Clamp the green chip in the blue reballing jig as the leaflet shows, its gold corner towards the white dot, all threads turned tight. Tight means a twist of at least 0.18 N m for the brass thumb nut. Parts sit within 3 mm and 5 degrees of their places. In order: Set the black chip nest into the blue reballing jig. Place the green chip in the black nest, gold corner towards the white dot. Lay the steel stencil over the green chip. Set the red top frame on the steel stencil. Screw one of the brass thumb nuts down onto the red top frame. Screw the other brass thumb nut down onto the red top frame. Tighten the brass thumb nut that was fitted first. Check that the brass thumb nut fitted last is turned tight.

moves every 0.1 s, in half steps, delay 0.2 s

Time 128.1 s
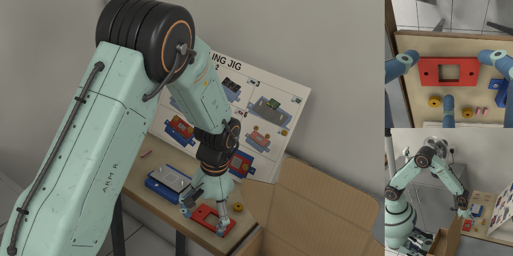C536 R518690429500600500459500591088t500448647i545526647m455526647e489558385

R500510502
R500510500
R500512500
R500512500
R500510500
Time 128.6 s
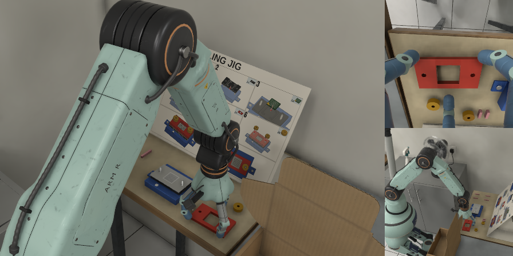C536 R519693430501600500460500591088t500448647i545526647m455526647e490560386

R500508500
R500506500
R500504500
R500500500
Ri501501500
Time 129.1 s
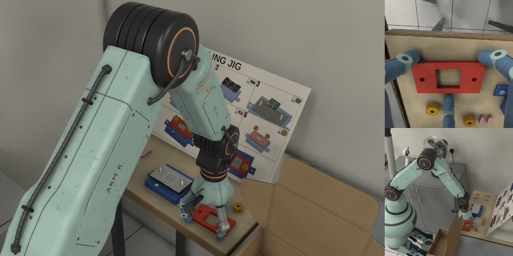C536 R519695430500600500460500591088t500448647i545525646m455526647e491561387

hold
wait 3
Rt500505500i496498500m504498500
hold
Rt500505500i496498500m504498500
Rt500505500i496498500m504498500
